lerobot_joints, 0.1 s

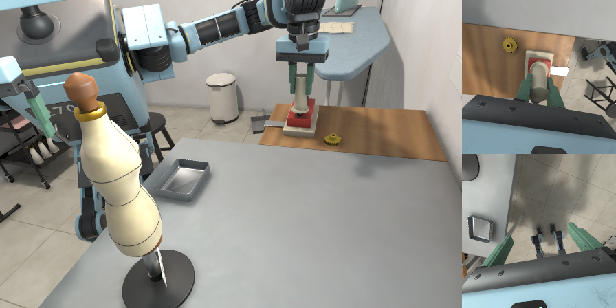R joints 153 10 -91 81 -64 97 -107, 498 5 192, 0 0 -100, 0 -100 0, 110. L joints 87 101 -36 100 99 -105 -34, 365 592 119, 0 1 -100, -62 -78 0, 27. Torso joints 263. Base. Camera 1003 292 410, -82 14 -56, 23 97 -10
{"right_j1.pos": 152.6, "right_j2.pos": 9.6, "right_j3.pos": -90.9, "right_j4.pos": 81.5, "right_j5.pos": -64.3, "right_j6.pos": 97.3, "right_j7.pos": -106.7, "right_grip.pos": 100, "left_j1.pos": 86.8, "left_j2.pos": 100.8, "left_j3.pos": -35.6, "left_j4.pos": 100.4, "left_j5.pos": 99.5, "left_j6.pos": -104.6, "left_j7.pos": -34.4, "left_grip.pos": 25, "t1.pos": 262.5, "forward.pos": 0.0, "left.pos": 0.0, "turn_left.pos": 0.0}

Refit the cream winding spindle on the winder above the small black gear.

{"right_j1.pos": 152.6, "right_j2.pos": 9.6, "right_j3.pos": -90.9, "right_j4.pos": 81.5, "right_j5.pos": -64.3, "right_j6.pos": 97.3, "right_j7.pos": -106.7, "right_grip.pos": 100, "left_j1.pos": 86.5, "left_j2.pos": 101.2, "left_j3.pos": -36.5, "left_j4.pos": 100.7, "left_j5.pos": 99.6, "left_j6.pos": -103.3, "left_j7.pos": -34.5, "left_grip.pos": 16, "t1.pos": 262.5, "forward.pos": 0.0, "left.pos": 0.0, "turn_left.pos": 0.0}
